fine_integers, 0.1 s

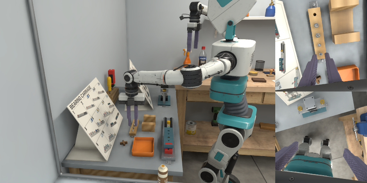R 303 -38 387, 0 0 -100, 0 -100 0, 128. L 409 549 65, -1 0 -100, -91 -41 1, 22. Base. Camera -161 1408 623, 50 -80 -34, -85 -52 -2
30259,-3756,38673,-31404,-4,-18,12800,40939,54857,6453,26359,-16993,-127,2165,0,0,0

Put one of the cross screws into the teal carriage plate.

30214,-3747,38684,-31404,-4,-4,12800,41084,54883,6199,26420,-17032,-53,2165,-3,0,0
